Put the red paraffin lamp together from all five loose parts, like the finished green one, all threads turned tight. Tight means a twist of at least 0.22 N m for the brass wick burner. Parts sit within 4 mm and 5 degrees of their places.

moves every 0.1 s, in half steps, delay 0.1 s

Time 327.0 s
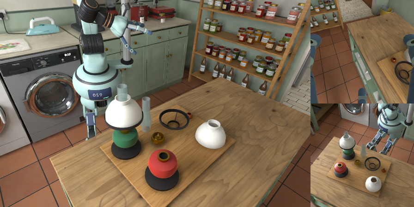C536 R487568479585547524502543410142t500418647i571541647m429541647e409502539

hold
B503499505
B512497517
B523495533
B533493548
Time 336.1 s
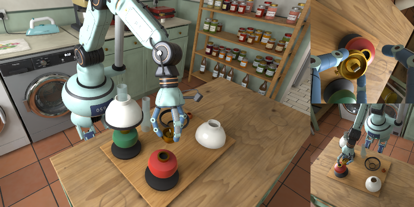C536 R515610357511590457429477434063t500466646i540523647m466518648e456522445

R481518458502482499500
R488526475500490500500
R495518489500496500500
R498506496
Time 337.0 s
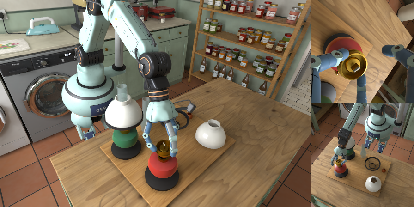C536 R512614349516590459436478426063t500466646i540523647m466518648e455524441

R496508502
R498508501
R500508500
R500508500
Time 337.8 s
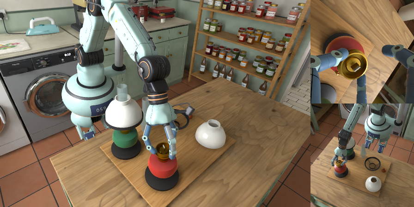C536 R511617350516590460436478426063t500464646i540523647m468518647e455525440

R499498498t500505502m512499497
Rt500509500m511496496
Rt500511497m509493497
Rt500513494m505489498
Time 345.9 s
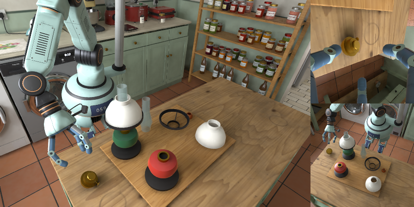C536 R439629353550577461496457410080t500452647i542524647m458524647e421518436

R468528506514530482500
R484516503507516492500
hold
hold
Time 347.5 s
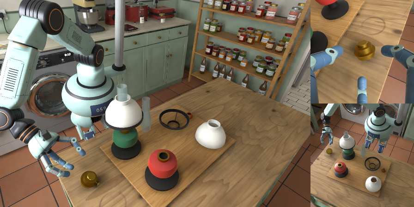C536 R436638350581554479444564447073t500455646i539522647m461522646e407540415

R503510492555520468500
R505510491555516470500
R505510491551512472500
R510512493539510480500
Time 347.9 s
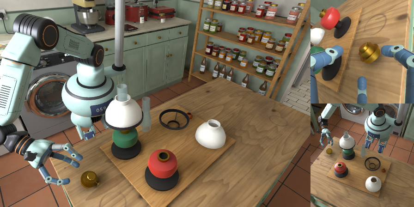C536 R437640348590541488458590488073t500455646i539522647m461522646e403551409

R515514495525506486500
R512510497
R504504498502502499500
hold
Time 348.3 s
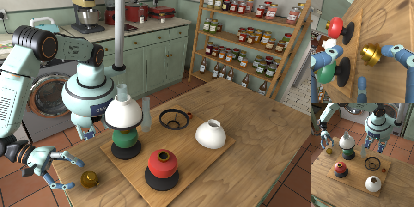C536 R439642347593535491465594504073t500455646i539522647m461522646e403555407

R498500501500500500500
hold
R502502499
R512508497
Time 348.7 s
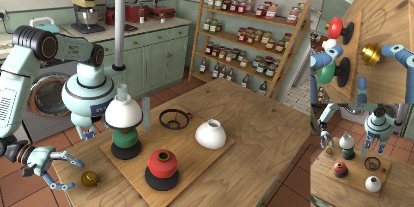C536 R439642347593535490465594504073t500455646i539522647m461522646e403555407

R522516494
R528522494500502500500
R531524495
R527520496
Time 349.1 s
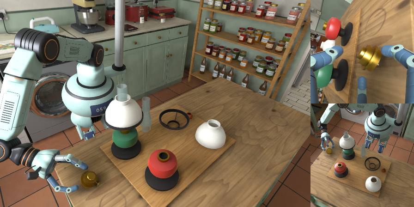C536 R444646346593535490465594505073t500455646i539522647m461522646e406558405

R521514497
R510508498
hold
hold
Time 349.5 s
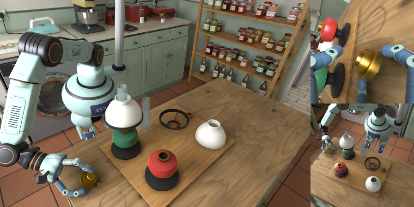C536 R447648346593535490465594505073t500455646i539522647m461522646e408559404

hold
Ri491495500m510495500
hold
Ri492496500
Ri496498500m504498500
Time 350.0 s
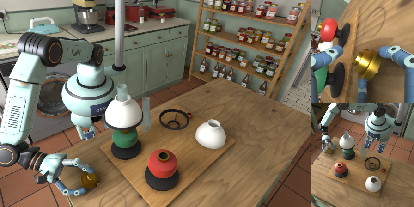C536 R447648346593535490465594505063t500455646i533518647m468518646e408559404

Ri494497499m506497500
Ri491497499m508496500
Ri489496498m510495499
Ri488497498m512496498
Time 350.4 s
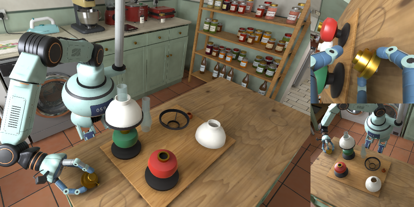C536 R447648346593535490465594505061t500455646i531517647m469517648e408559404

Ri487497497m513497497
Ri486498496m514500496
hold
hold
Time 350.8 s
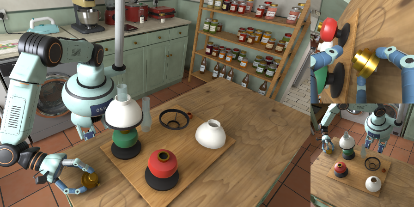C536 R447648346593535490465594505060t500455646i531516647m469516648e408559404

R500494500
R500488500
R501480502
R500474500
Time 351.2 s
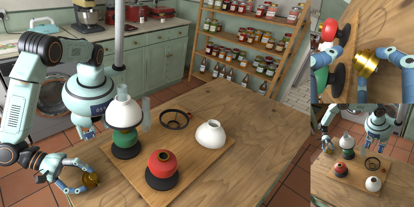C536 R447647346593535490465594505061t500455646i530516647m469518647e408557405

R500468500
R500466500
R500478500
hold
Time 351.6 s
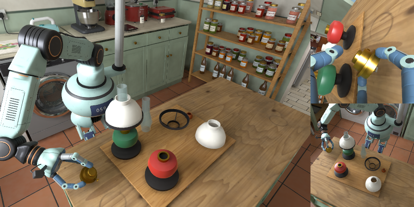C536 R447640346593535490465594505061t500455646i530516647m469518647e408553407

hold
R497494508490498507500
R494490516480498514500
R493486523471496522500
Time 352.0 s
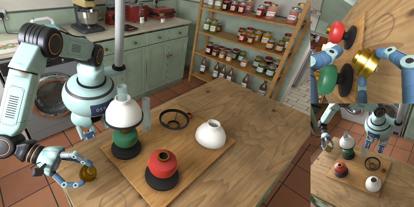C536 R447639347592538488462592500061t500455646i530516647m469518647e409549409

R491486528464492528500
R490486531463490530500
R490488531463490530500
R489492529464490532500
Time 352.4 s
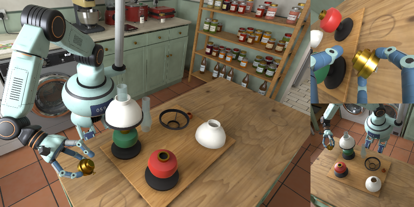C536 R444637353583552481445579474061t500455646i530516647m469518647e412535418

R489494529466488531500
R491496528467486533500
R489498529467486533500
R489502529468486535500
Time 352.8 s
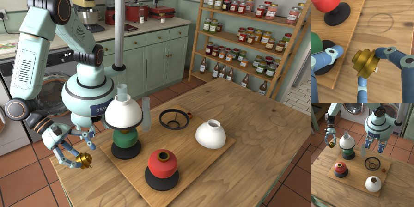C536 R442636359572564472432554450061t500455646i530516647m469518647e416526427

R488504530469484537500
R487506528470484536500
R489510527472484535500
R489514527473482537500
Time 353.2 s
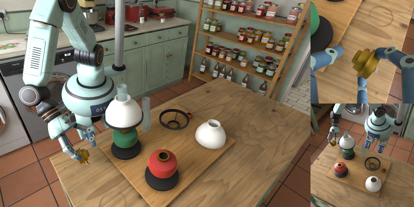C536 R439638365557574463429521432061t500455646i530516647m469518647e420519436

R488514526474482539500
R487514524476482538500
R486516526478482537500
R487516524480484533500
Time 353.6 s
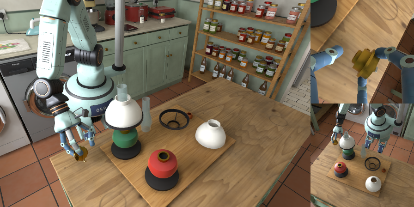C536 R435641371541579455439487422061t500455646i530516647m469518647e424515441

R490516520483486530500
R493510514489490523500
R493506510492492515500
R495504504497496508500
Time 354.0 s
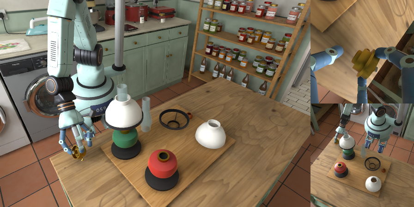C536 R433644374529581449451467419061t500455646i530516647m469518647e426515442

hold
hold
hold
R500502500
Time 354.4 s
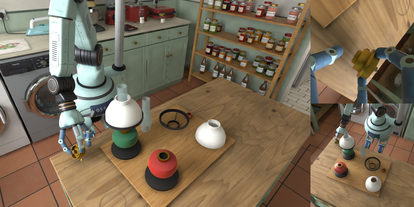C536 R432645375528581449452465419061t500455646i530516647m469518647e426515442

R500506500
R500508500
R500510500498500501500
R500510500
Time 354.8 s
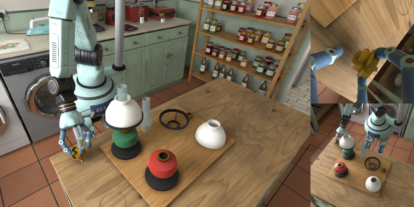C536 R432646375528581448452465419061t500455646i530516647m469518647e426516441

R500508500
R501506502
R501506502
R500504500
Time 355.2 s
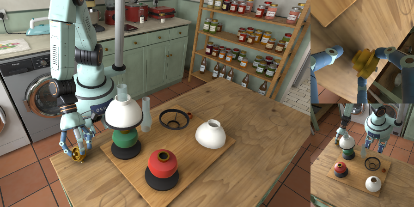C536 R433648375528581448452465419061t500455646i530516647m469518647e426517439

R500504500
R500504500
R500504500
R500504500
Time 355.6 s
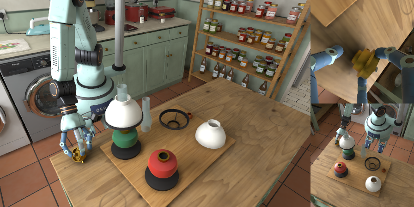C536 R433649375528581448452465419061t500455646i530516647m469518647e426517438

R500500500
R500498500
hold
hold
hold
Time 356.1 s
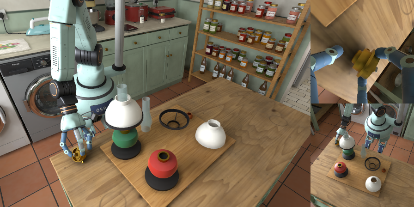C536 R433649375528581448452465419061t500455646i530516647m469518647e426517439

hold
Ri499501500m501499500
Ri499500500m501500500
Rt500498500i501501500m499501500
Rt500496500i503502500m498502500
Rt500494500i508505500m493505499
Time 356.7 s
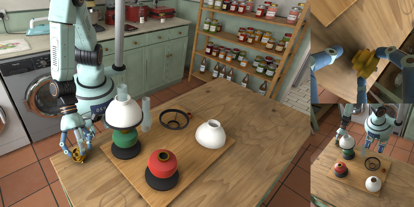C536 R433649375528581448452465419065t500453646i532517647m466518648e426517439

Rt500499500i509507500m491506499
Rt500503500i506505500m494504499
Rm498501499
Rt500502500m501500500
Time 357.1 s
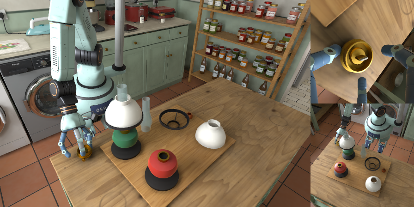C536 R433649375528581448452465419077t500453647i540523647m459523647e426517439

hold
hold
R504500503
R506500508
R508500512
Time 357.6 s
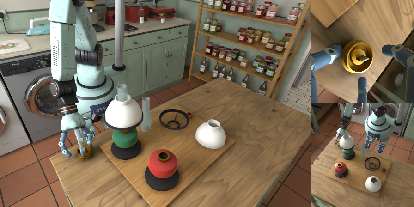C536 R433649376528581448452465419076t500454647i540523647m460523647e426517439

R508500512501498502500
R509492509504488509500
R510486507507478519500
R509484505506466528500
